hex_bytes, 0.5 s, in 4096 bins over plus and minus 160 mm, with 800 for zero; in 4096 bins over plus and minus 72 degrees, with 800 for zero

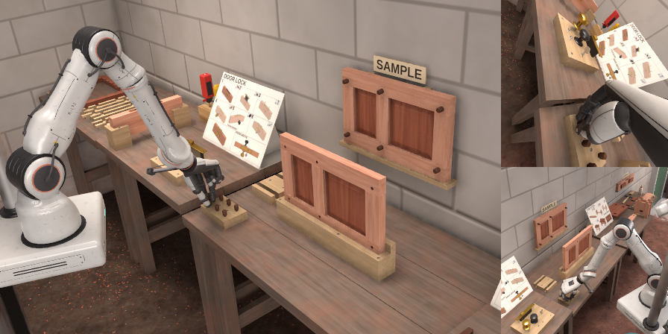R -250 987 1694, 23 97 -4, 17 0 99, 6, tips 21 52 177, 33 78 178, 9 81 178, -14 57 94, -30 55 85. Base. Camera 1044, -5 46 89, 99 10 0

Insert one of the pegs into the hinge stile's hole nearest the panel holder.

7F27F97C4800800800FFF8128607E68007C67F77F87C17E68027FE7AE80680E7BB800800800
